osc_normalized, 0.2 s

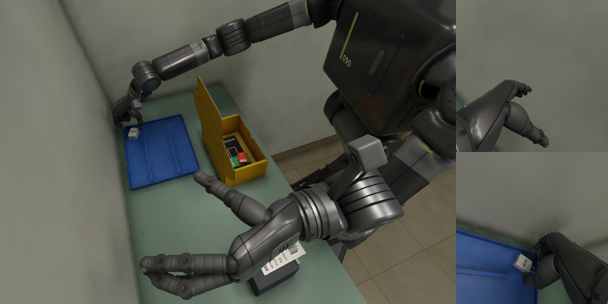R 683 -249 52, 0 0 -100, 99 -15 0, 30, tips 15 16 125, 15 77 125, 6 43 74, -10 40 66, -21 39 60. L 490 308 407, 84 -54 -6, -54 -84 0, 96, tips 15 12 123, 21 -106 124, 4 -106 125, -13 -107 122, -28 -104 102. Base. Camera 457 438 676, -12 -62 -77, -98 19 0

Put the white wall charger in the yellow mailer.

[-0.001, 0.004, -0.060, 0.001, 0.002, -0.046, 0.48, 0.001, 0.013, 0.000, 0.000, -0.015, 0.000, 0.000, 0.000, 0.000, 0.000, 0.000, 0.000, 0.000, 0.000, 0.000, 0.000, 0.000, 0.000, 0.000, 0.000, 0.000, -1.00, 0.000, 0.000, 0.000, 0.000, 0.000, 0.000, 0.000, 0.000, 0.000, 0.000, 0.000, 0.000, 0.000, 0.000, 0.000, 0.000, 0.000, 0.000]
